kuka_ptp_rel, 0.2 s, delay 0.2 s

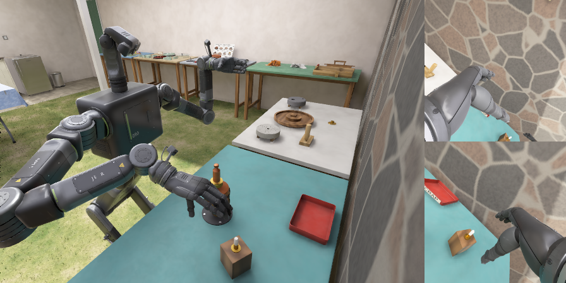R joints 76 66 -71 127 34 -64 61, 505 -241 232, 43 -2 -90, 90 13 42, 96, tips 15 -12 123, 21 106 124, 4 106 125, -13 107 122, -28 104 102. L joints 27 47 53 130 85 -87 87, 329 368 492, 55 -84 -4, -84 -54 -8, 96, tips 15 12 123, 21 -106 124, 4 -106 125, -13 -107 122, -28 -104 102. Torso joints 331. Base. Camera 709 -621 688, -39 78 -49, 90 43 -2

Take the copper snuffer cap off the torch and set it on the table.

R: GRIP(73.8)
R: SET_thumb({thumb_x 0.2, thumb_y 8.1, thumb_z 0.0})
R: SET_index({index_x -0.1, index_y -7.0, index_z 0.2})
R: SET_middle({middle_x 0.0, middle_y -7.1, middle_z 0.0})
R: SET_ring({ring_x 0.1, ring_y -7.4, ring_z 0.1})
R: SET_little({little_x 0.9, little_y -5.0, little_z 1.7})
L: PTP_REL {A1 -0.59, A2 0.42, A3 -4.14, A4 3.41, A5 -1.76, A6 0.48, A7 1.53}
L: GRIP(74.5)
L: SET_thumb({thumb_x 0.1, thumb_y -6.3, thumb_z 0.0})
L: SET_index({index_x -0.1, index_y 7.0, index_z 0.2})
L: SET_middle({middle_x 0.0, middle_y 7.0, middle_z 0.0})
L: SET_ring({ring_x 0.1, ring_y 6.6, ring_z 0.1})
L: SET_little({little_x 0.9, little_y 5.0, little_z 1.7})
